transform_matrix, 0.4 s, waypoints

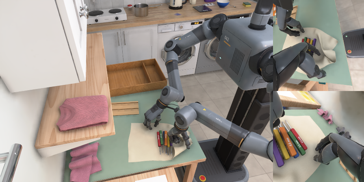R 512 25 837, 0 0 -100, 97 23 0, 16, tips 16 31 124, 25 63 125, 6 63 125, -13 40 66. L 397 184 856, -25 40 -88, -46 76 47, 39, tips 17 -8 124, 27 -84 125, 6 -44 75, -13 -40 67. Base. Camera 681 720 1699, -9 -76 -64, -99 16 -5
right matrix: -0.226 0.974 0.000 0.512 0.974 0.226 -0.002 0.025 -0.002 0.000 -1.000 0.837; gripper: 0.016; thumb: 0.016 0.031 0.124; index: 0.025 0.063 0.125; middle: 0.006 0.063 0.125; ring: -0.013 0.040 0.066
left matrix: -0.853 -0.458 -0.249 0.397 -0.521 0.756 0.396 0.184 0.007 0.468 -0.884 0.856; gripper: 0.039; thumb: 0.017 -0.008 0.124; index: 0.027 -0.084 0.125; middle: 0.006 -0.044 0.075; ring: -0.013 -0.040 0.067
base: 0.000 0.000 0.000

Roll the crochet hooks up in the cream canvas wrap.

right matrix: -0.226 0.974 0.000 0.511 0.974 0.226 -0.002 0.025 -0.002 -0.001 -1.000 0.835; thumb: 0.017 0.031 0.123; index: 0.025 0.063 0.124; ring: -0.013 0.040 0.067
left matrix: -0.853 -0.458 -0.249 0.398 -0.521 0.755 0.397 0.184 0.006 0.469 -0.883 0.852; index: 0.026 -0.083 0.125
